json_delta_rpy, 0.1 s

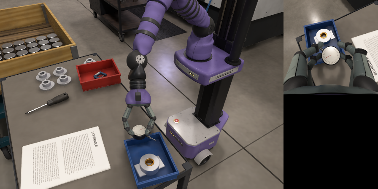R 656 356 944, 30 59 -75, 89 -46 0, 36, tips 19 -26 147, 18 25 146, -18 33 148, -18 -33 148. Camera 908 806 1555, -38 -66 -65, -86 50 0

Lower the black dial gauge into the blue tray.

{"arm": {"position": {"x": -2.1, "y": 9.8, "z": -13.4}, "rotation": {"roll": 0.1, "pitch": 0.0, "yaw": 2.8}, "middle": {"middle_x": 0.0, "middle_y": -1.1, "middle_z": -1.1}, "ring": {"ring_x": 0.0, "ring_y": 1.0, "ring_z": -1.0}}}
